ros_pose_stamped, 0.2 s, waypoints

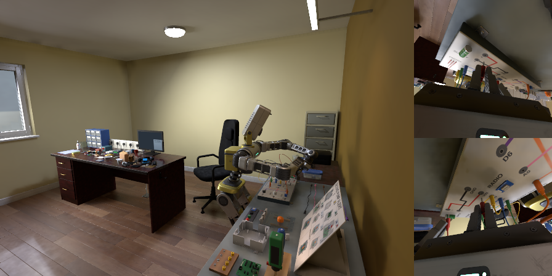R 321 89 81, -42 43 -80, -72 -69 0, 10. L 378 220 80, -53 -29 -79, 48 -88 0, 11. Base. Camera 503 -1554 671, -46 87 -17, 89 46 -2
right_pose: {position: {x: 0.3211, y: 0.0893, z: 0.0806}, orientation: {x: -0.872, y: 0.372, z: 0.294, w: 0.124}}
right_gripper: {position: 0.0101}
left_pose: {position: {x: 0.3781, y: 0.2200, z: 0.0801}, orientation: {x: 0.918, y: 0.233, z: -0.312, w: 0.081}}
left_gripper: {position: 0.0106}
base: {forward: 0.0000, left: 0.0000, turn_left: 0.000}

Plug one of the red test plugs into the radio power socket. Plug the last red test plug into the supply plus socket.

right_pose: {position: {x: 0.3211, y: 0.0893, z: 0.0756}, orientation: {x: -0.872, y: 0.372, z: 0.291, w: 0.124}}
right_gripper: {position: 0.0003}
left_pose: {position: {x: 0.3791, y: 0.2200, z: 0.0761}, orientation: {x: 0.918, y: 0.234, z: -0.310, w: 0.081}}
left_gripper: {position: 0.0000}
base: {forward: -0.0001, left: 0.0000, turn_left: 0.000}
